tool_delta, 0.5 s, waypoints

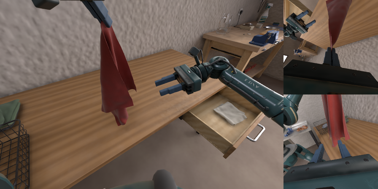R 68 265 352, -94 27 -19, -20 -1 98, 46. L -90 58 352, 26 78 57, -92 2 40, 2. Base. Head 9 40. Camera 1306, 0 65 76, 100 0 0

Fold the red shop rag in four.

L500500500500500500498 B500500500 E500500
